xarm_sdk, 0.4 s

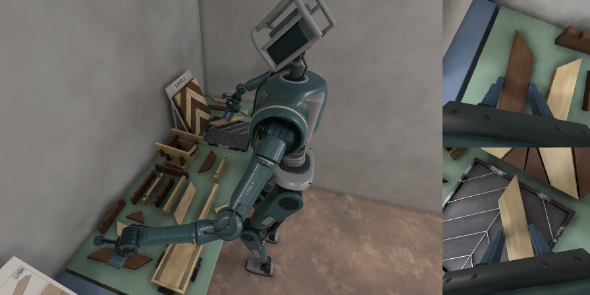R 391 -372 67, 34 34 -88, 70 -71 0, 47. L 524 580 24, 52 4 -85, 9 -100 1, 47. Base. Camera 41 801 837, 24 -73 -64, -95 -31 -2
right.set_servo_cartesian([391.5, -372.3, 66.8, -179.7, -28.7, 44.6])
right.set_gripper_position(363)
left.set_servo_cartesian([523.7, 580.4, 24.3, 179.6, -31.7, 5.5])
left.set_gripper_position(365)
base.move(0.0, 0.0, 0.0)

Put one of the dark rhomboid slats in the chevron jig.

right.set_servo_cartesian([391.4, -372.2, 67.0, -179.7, -28.7, 44.6])
right.set_gripper_position(299)
left.set_servo_cartesian([523.6, 580.0, 48.8, 179.6, -31.7, 5.5])
left.set_gripper_position(299)
base.move(-0.1, 0.1, 0.0)
